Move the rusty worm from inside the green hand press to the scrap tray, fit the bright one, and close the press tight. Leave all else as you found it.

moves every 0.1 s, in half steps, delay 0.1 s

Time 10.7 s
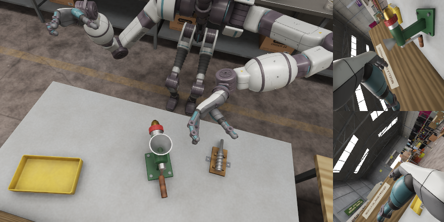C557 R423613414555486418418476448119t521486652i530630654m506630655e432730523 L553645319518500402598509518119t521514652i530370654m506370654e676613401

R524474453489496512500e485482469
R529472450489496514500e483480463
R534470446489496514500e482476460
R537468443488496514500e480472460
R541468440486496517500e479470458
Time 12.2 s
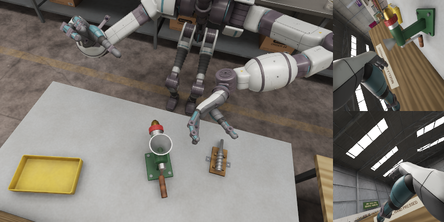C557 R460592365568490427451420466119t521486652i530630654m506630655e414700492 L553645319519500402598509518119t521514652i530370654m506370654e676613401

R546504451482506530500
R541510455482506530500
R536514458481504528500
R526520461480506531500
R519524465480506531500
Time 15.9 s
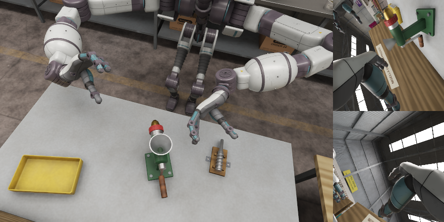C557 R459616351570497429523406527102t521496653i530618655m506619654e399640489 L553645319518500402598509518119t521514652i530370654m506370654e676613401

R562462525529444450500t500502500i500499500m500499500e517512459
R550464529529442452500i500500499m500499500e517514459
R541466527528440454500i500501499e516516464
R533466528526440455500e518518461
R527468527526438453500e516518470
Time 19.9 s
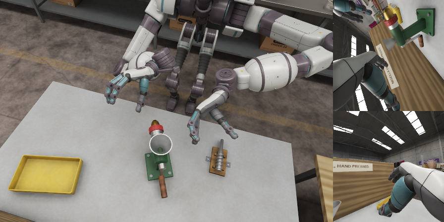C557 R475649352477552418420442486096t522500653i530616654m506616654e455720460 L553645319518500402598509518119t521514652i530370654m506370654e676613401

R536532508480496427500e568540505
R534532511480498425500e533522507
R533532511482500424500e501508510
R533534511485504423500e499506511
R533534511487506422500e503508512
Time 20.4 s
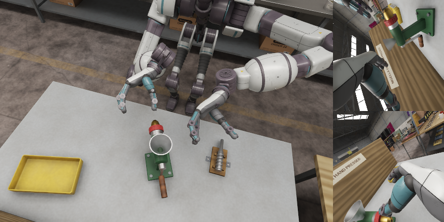C557 R485656354512539408401499487096t522500653i530616654m506616654e469730462 L553645319518500402598509518119t521514652i530370654m506370654e676613401

R534538515489506422500e509516516
R528538519491508421500e516520518
R525536522496510422500e553534518
R523538522499512425500e597546517
R522534517498512432500e611542515
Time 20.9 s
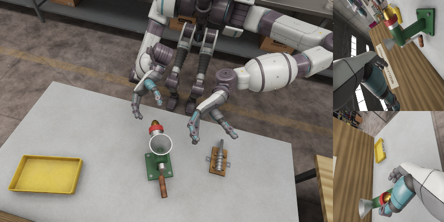C557 R494665358524511404430570490096t522500653i530616654m506616654e475736467 L553645319518500402598509518119t521514652i530370654m506370654e676613401

R519530507499512442500e600530512
R515522494501508460500
R509514483501506477500
R506508479
R504502484501502498500
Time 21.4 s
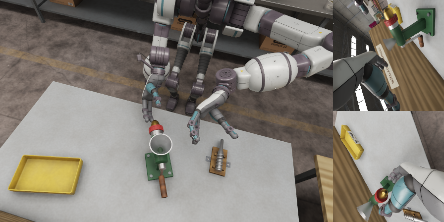C557 R499672359519500402467594494096t522500653i530616654m506616654e498743469 L553645319518500402598509518119t521514652i530370654m506370654e676613401

R502500491
R499498498500500500500
hold
R500500500
Rt500502500i500497500m500498500
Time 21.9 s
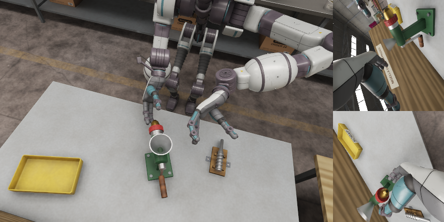C557 R499672357518500402470595495096t522500653i530616654m506616654e499742468 L553645319518500402598509518119t521514652i530370654m506370654e676613401

R502502493t500506500i500494500m500495500
R502502487i500494500m500495500e494496495
R505502475t500505500i500494500m500495500e477492492
R507504467t500505500i500494500m500495500e480490487
R507506460t500505500i500494500m500495500e495490483
R508506458t500505500i500494500m500495500e505490482
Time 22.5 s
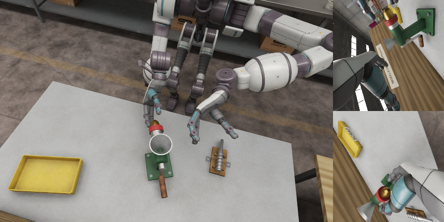C557 R500673351518500402470595495082t522507653i530607654m506610654e497741466 L553645319518500402598509518119t521514652i530370654m506370654e676613401

R510504457t500505500i500494500m500495500e501488483
R508504462t500505500i500494500m500495500e485486486
R505504474t500505500i500495500m500495500e482490489
R502504485t500504500i500495500m500495500e492496494
R502500493t500504500i500495500m500495500
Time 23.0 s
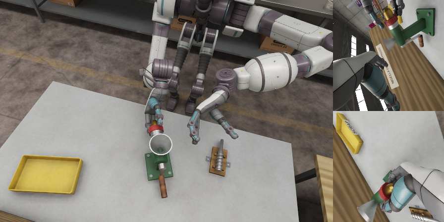C557 R502674341518500402470595495066t522514653i530598654m506602655e495738462 L553645319518500402598509518119t521514652i530370654m506370654e676613401

Rt500504500i500496500m500495500
Rt500504500i500500501m500495500
Rt500504500i500501500m500495500
Rt500504500m500495500
Rt500504500m500495500
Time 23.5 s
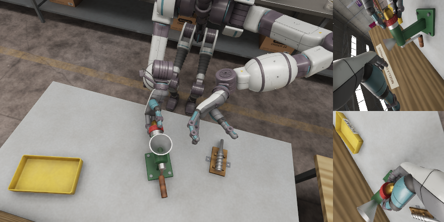C557 R503674340518500402470595495056t522519653i530596655m506595655e495737461 L553645319518500402598509518119t521514652i530370654m506370654e676613401

Rt500499500m500499500
Rt500513498i500491499m500496498
Rt502527494i500482497m500491497
Rt503537490i500476495m500487496
hold
Rt503536490i499475494m500486496
R500500500499500502500
R500502500498500509500
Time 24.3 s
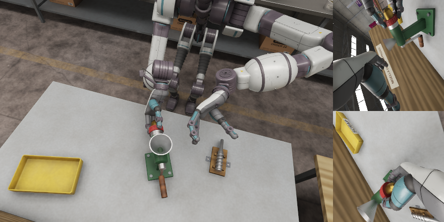C557 R503674340518500402470595495049t522524653i530594654m506592654e495737461 L553645319518500402598509518119t521514652i530370654m506370654e676613401

R500502500497500518500
R498502501495500533500
R498502501491500547500e441500518
R498502501490500557500
R498500501489500562500e425492522
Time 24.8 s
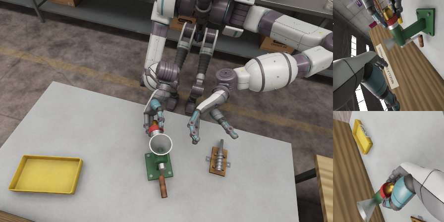C557 R503674340518500402453588492049t522524653i530594654m505591654e487738464 L553645319518500402598509518119t521514652i530370654m506370654e676613401

R500500500488500564500
R501500502487500562500
R501500502491500553500e461498522
R501500502493500540500t502537490i500476495e489508520
R501500502496500522500
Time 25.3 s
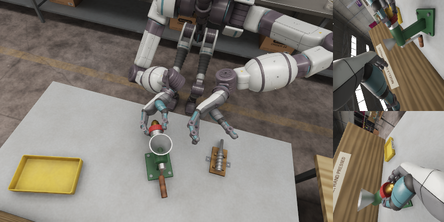C557 R502674340517500402411543484049t522524653i530594654m505591654e471736470 L553645319518500402598509518119t521514652i530370654m506370654e676613401

hold
hold
hold
R500502500t501519497i499488498m501493499
R499504498t501500500i500499500m500499500
R497508497t500499500i500501500m500501500
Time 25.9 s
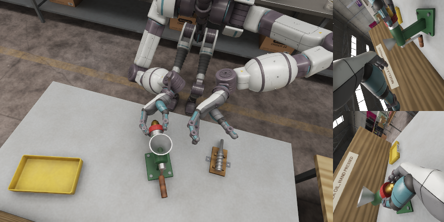C557 R502674340517500402408534484049t522523653i530594654m505592654e471737471 L553645319518500402598509518119t521514652i530370654m506370654e676613401

R494514495
R491524492t499501500i500501500m500502500
R487532491t499501500i500502500
R480538489t499500500i500505500m500505500
R473540487t499499500i500507500m500507500
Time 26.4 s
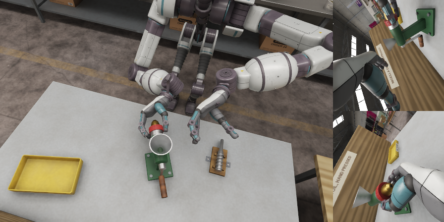C557 R501679340518500402408534483060t521515653i530596654m505594654e471738474 L553645320518500402598509518119t521514652i530370654m506370654e676613401

R464536486i500505500e502512522
R456526484t502505500i500502500e514516521
R449510484t504507500i500499500m501501500e503506512
R450492486t507508500
R457472488t509507501
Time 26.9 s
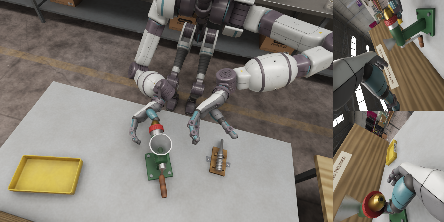C557 R491686337518500402407534483068t514513652i530601655m506600654e470741481 L553645319518500402598509518119t521514652i530370654m506370654e676613401

R464456492t513506501
R484444494t514501501e490480467
R503442497t514495501e501480460
R525448499t509490501e515484458
R537460499t504488501
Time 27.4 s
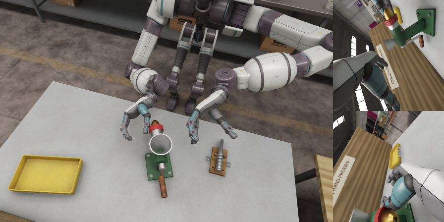C557 R485675337518499402408534482055t527525653i530600655m506600654e465737477 L552645320518500402598509518119t521514652i530370654m506370654e676613401

R546476501t499488501
R550492506t496489501
R550510506t494492500e529510493
R543526506t493495500
R531538505t491498499
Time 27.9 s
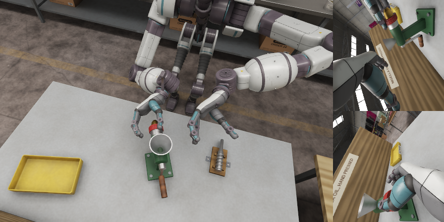C557 R497672338518500402408535483069t530511654i530600655m506600654e472737471 L553645319518500402598509518119t521514652i530370654m506370654e676613401

R518548503t490502500e509518524
R499550498t491505500e496514528
R480548497t493507500e486510531
R465536494t496509500
R456524492t499510500
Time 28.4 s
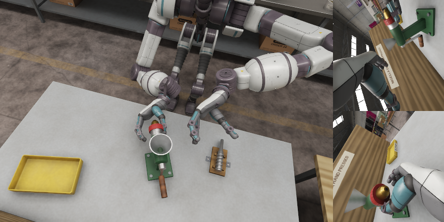C557 R497684338518500402408534483071t517509653i530600655m506600654e474741478 L553645319518500402598509518119t521514652i530370654m506370654e676613401

R450506492t503510500
R450488492t507509500e467486501
R458468494t509506500e469480488
R469454495t512502501e479480477
R491444497t513497501e493482469
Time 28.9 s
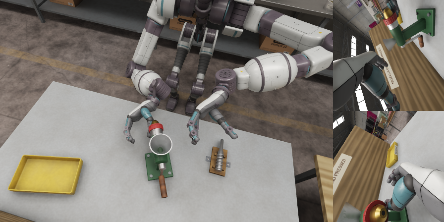C557 R485683337518500402407533483055t513525652i530600655m506600654e466740481 L552645319518500402598509518119t521514652i530370654m506370654e676613401

R508442500t513492502e504482463
R527448500t510487501
R542464500t504485501
R551482502t499486500
R552496506t495488500e532504482
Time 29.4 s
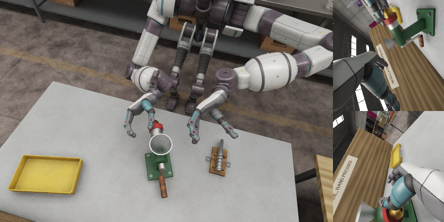C557 R490671338518500402408534483061t530519653i530600655m506600654e466736474 L553645319518500402598509518119t521514652i530370654m506370654e676613401

R548514507t494492500e525510495
R541530505t492495500e523514508
R526544505t492499500e516518520
R511548501t491502500e508518527
R493550498t493505500e496516528
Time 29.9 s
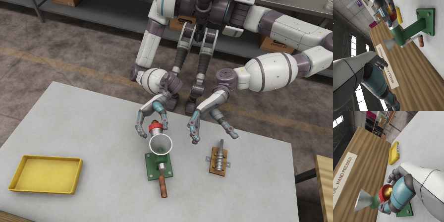C557 R499676340518500402408535483073t525507653i530600655m506600654e473739474 L553645319518500402598509518119t521514652i530370654m506370654e676613401

R478544496t495508500e486510529
R463534494t498510500
R456522492501500496500t501510500
R458508494502500491500t504510500
R467498495502500487500t506507501
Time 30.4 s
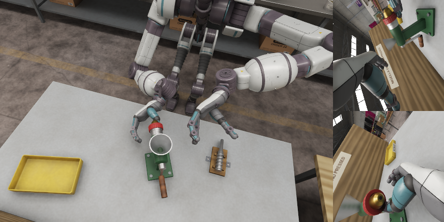C557 R492687338518500402408536483065t514515652i530600655m506600654e470742481 L553645319518500402598509518119t521514652i530370654m506370654e676613401

R482506501t508504501e488498503
R500520508502500493500t509500501e482496510
R527530515504500484500t507498501e509508508
R549526519506500471500t502497500e547520503
R568506517508502464500t499496500e572520483
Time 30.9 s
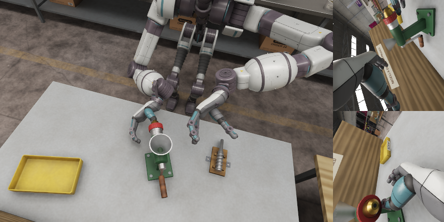C557 R491690340518499402412545484060t523520653i530600655m506600654e468742483 L553645319518500402598509518119t521514652i530370654m506370654e676613401

R571474514508502462500e579508464
R555448511508500464500e570496448
R531434505507500469500t499499500e554484442
R496434501505500475500e526478446
R471440500504500484500e502476458
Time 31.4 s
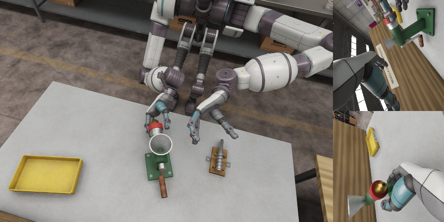C557 R506681344517500402433573488064t522516653i530600655m506600654e486743474 L553645319518500402598509518119t521514652i530370654m506370654e676613401

R473464500
R489486499499500498500
hold
R500500500
R498502501
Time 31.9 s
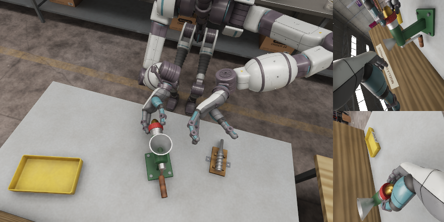C557 R502674344517500402437577489064t522516653i530600655m506600654e487740468 L553645319518500402598509518119t521514652i530370654m506370654e676613401

R496508499
R494514495
R496516495
R500516494
R504520493
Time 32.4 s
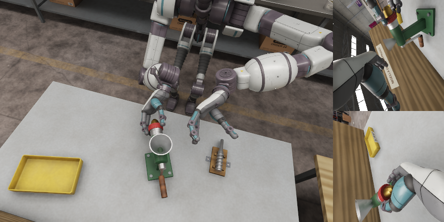C557 R501677343518500402437577488068t521512653i530600655m506600654e487741469 L553645319518500402598509518119t521514652i530370654m506370654e676613401

R508526491t500505500
R506536492t500507500e500510515
R503540491t501508500e497510518
R499534490t502509500
R495524489t504510500
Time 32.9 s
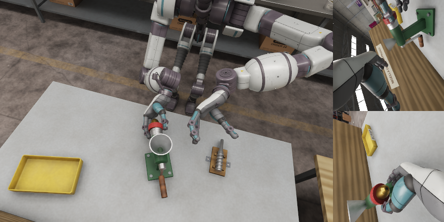C557 R503684342518499402437576488068t519512653i530600655m506600654e487743473 L553645319518500402598509518119t521514652i530370654m506370654e676613401

R486522489502500499500
R483524491t505508500
R498518499t506506500
R519506507t507504500e511502501
R531478514t506501500e514496485
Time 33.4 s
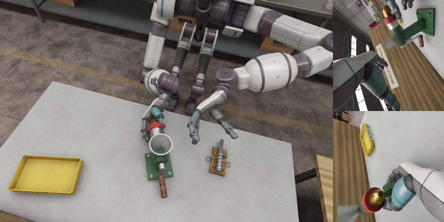C557 R502689341518500402436576488059t521521653i530600655m506600654e487745477 L553645319518500402598509518119t521514652i530370654m506370654e676613401

R527448515t501497500e516488468
R497430509t498495500e500478458
R468430503t497495500e483472457
R469456501e484480474
R487484500e493492490
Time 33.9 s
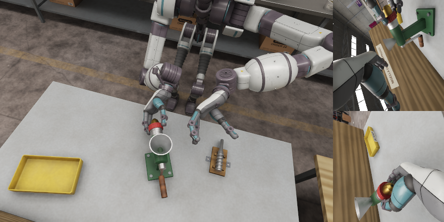C557 R502675344518500402437577489063t522517653i530600655m506600654e488741469 L553645319518500402598509518119t521514652i530370654m506370654e676613401

hold
hold
Rt500502500i500498500m500498500
R500500500499500502500t500505500i500495500m500495500
Ri500492500m500492500
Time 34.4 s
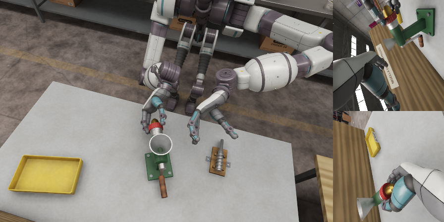C557 R502674343518500402437576489062t522517653i530599655m506600654e487740468 L553645319518500402598509518119t521514652i530370654m506370654e676613401

R500500500499500504500t500505500i500495500m500495500
R500500500498500513500i500495500m500495500
R500500500495500526500t500505500m500499500
R501500502489500555500t501519497i499487498m500494498e432492524
R501500504485500584500t502533493i499479495m500490497e398484535
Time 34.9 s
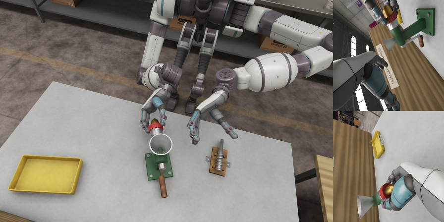C557 R502674343518500402425565487052t523521653i530594655m506593655e484740469 L553645319518500402598509518119t521514652i530370654m506370654e676613401

R500500506481500597500t499536491i500475494m500488497e386478538
R500498508480500596500t493536490i501472493m501488497
R500496508485498575500t486534490e415474531
R500498508490498551500t485532491i501474494m502490497e438474523
R501502502493498527500t494530492i500478495m501489497
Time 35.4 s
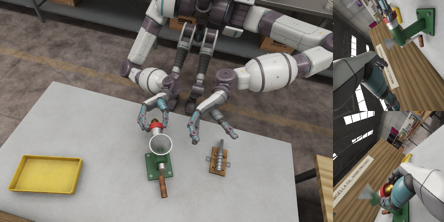C557 R502674344517501401402494483049t523523653i530592655m505593654e459734477 L553645319518500402598509518119t521514652i530370654m506370654e676613401

Rt498527494i499482496m501489497
Rt501523495i498485497m501490498
Rt501520496i498486497
R500504500 Lt500499500i500501500m500502500
R499504502501500504500t501524495i499484497m501489497 Lt500495501i500505501m500505500
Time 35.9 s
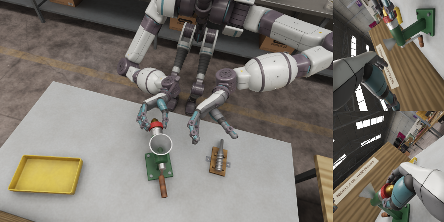C557 R502674345518500402403486482050t520523653i531592655m506594655e454732479 L553645319518500402598509518119t521514652i530370654m506370654e676613401

R498504507498500509500t502530493i499481496m501487497 Lt500492501i500508501m500509500
R499504517497500518500t502532492i499479495 Lt500490501i500510501m500510500
R497504526495500526500e462490526 Lt500489500i500510500m500511500
R496502535494500535500i498479495m500486496e450484534 Lt500489500i500510500m500511500
R493502540493500540500e443480540 Lt500489500i500510500m500511500
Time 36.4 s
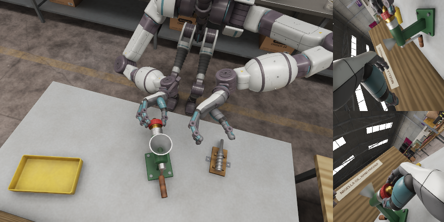C557 R501674349517500402406469483049t520523653i532591655m506594655e449731482 L553645319518500402598509518096t522500653i530384655m506383654e676613401

R492500542495498541500t503531492i498480495m500487496e440474543 Lt500494500i500511500m500511500
R490500543498498542500e434466545 Lt500494500i500504500m500505500
R485498542505496544500t504530493i499481496e424452546 Lt500495500i500503500m500505500
R479498542514494546500e414436548 Li500502500
R472500538524492547500e403414547 Lt500497500m500502500
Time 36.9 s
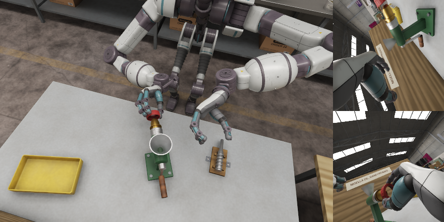C557 R498674360518508402427434482049t520523653i531591655m505593654e432723494 L553645319518500402598509518074t522490653i530394655m506395654e676613401

R465500531533490549500e400394542 L499500502t500486499i500510499m500505499
R461504518539488547500e405380532 L490502507t500499500i500500499m500501500
R459506504542486544500e415372523 L478506517i500499500
R458508492545484541500e429368513 L455510532
R458510483549482538500 L436514546m500499500
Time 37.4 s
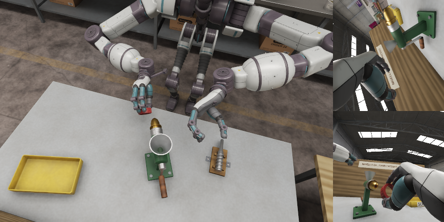C557 R489677366516546413463421451049t521523653i531591655m505593654e408695503 L550646322519500402598509518068t522486653i530397654m506398654e674613400

R458512477548480534500t503529493m501489497 L421518557m500499500e428498461
R460514472546478530500 L416522560e413496459
R463516467546476528500 L412524564e405498459
R464518463545474526500 L412526564e403502462
R465522458545472524500 L414530561e400508465
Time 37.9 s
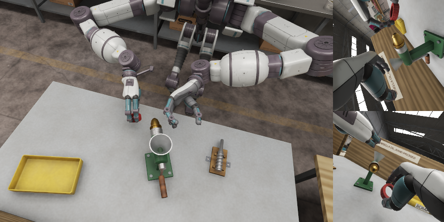C557 R479684360510582443498443418049t521523653i531591655m506593654e398666501 L528651338518500402598509518070t522487653i530397655m506397654e654612390

R465526454544472522500 L415532559e393512469
R467532451544470520500e517442430 L415538559e392518474
R471536450542466517500 L416544560
R476548453540464515500 L420556559e394538481
R480538454533466511500 L430552554e403530489
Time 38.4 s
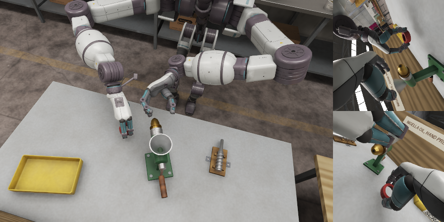C557 R470694350504598482532482407049t521523653i531591655m506593654e400649485 L505662354518500402598509518070t522487653i530397655m506397654e624617382

R488544468528470509500 L453556547e423534494
R494538481516480506500 L480546531500502500500
R499534490509490503500 L500534508
R501522496t504530493i498481496 L515516487
R500518500 L518506478
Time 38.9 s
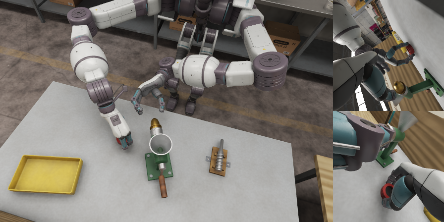C557 R467704344500600501550500414049t521523653i531591655m506593654e408649469 L497673362518500402598509518070t522487653i530397655m506397654e608625380

R498512501 L512500478
R498510501 L506500484
hold
hold
hold
